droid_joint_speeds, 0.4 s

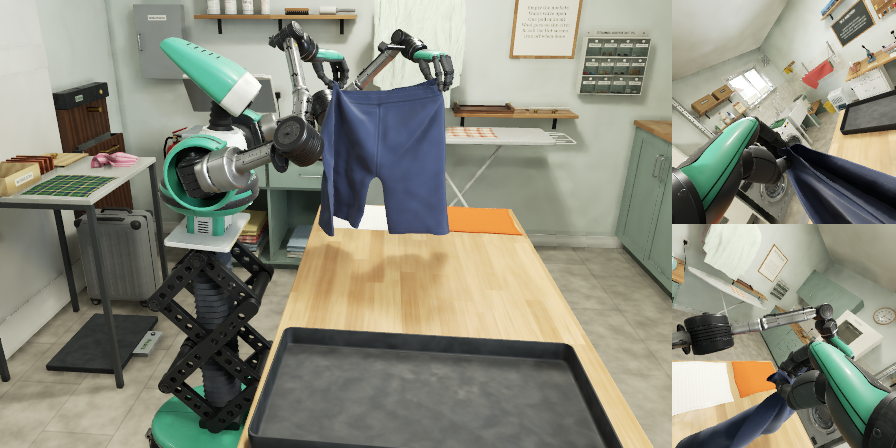R joints 113 17 -46 105 79 -90 42, 348 87 660, 25 27 -93, 62 69 37, 1, tips 16 45 121, 22 61 125, 4 60 126, -12 54 122, -27 56 109. L joints 108 17 -40 44 88 -75 -26, 651 82 658, 30 -39 -87, -53 69 -50, 0, tips 17 -45 122, 22 -57 127, 4 -53 126, -13 -47 122, -28 -49 109. Torso joints 285. Base. Camera 490 -1561 879, -8 93 -37, 100 8 0

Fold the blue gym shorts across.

[0.00, 0.00, 0.00, 0.00, 0.00, 0.00, 0.00, 1.00, 0.000, 0.000, 0.000, 0.000, 0.000, 0.000, 0.000, 0.000, 0.000, 0.000, 0.000, 0.000, 0.000, 0.000, 0.000, 0.00, 0.00, 0.00, 0.00, 0.00, 0.00, 0.00, 1.00, 0.000, 0.000, 0.000, 0.000, 0.000, 0.000, 0.000, 0.000, 0.000, 0.000, 0.000, 0.000, 0.000, 0.000, 0.000, 0.000, 0.000, 0.000, 0.000]
